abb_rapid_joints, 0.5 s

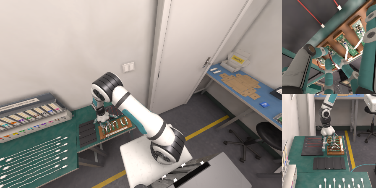R joints -33 54 97 12 37 -150, 476 303 851, -16 4 -99, -98 11 17, 16, tips 0 -17 146, 104 -34 136, 10 12 146, -9 12 146, -105 -34 136. Torso joints 790. Base. Camera 13 158 1731, 58 -26 -77, -40 -92 0
MoveAbsJ [-32.6,53.9,96.6,11.6,36.7,-150.3], vmax, fine, tool0;
g_MoveTo 15.7;
Set_thumb [0.0,-16.6,145.9];
Set_index [104.4,-33.9,136.3];
Set_middle [9.6,12.2,146.1];
Set_ring [-9.4,12.1,146.0];
Set_little [-104.6,-34.2,135.9];
Set_torso [790.0];
Set_base [0.0,0.0,0.0];

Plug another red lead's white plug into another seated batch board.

MoveAbsJ [-36.6,50.3,104.9,1.2,24.5,-141.9], vmax, fine, tool0;
g_MoveTo 43.9;
Set_thumb [0.0,-30.2,146.3];
Set_index [113.0,-37.1,128.9];
Set_middle [17.7,24.9,146.3];
Set_ring [-18.1,24.5,146.2];
Set_little [-113.7,-37.1,128.1];
Set_base [-0.1,0.1,0.0];
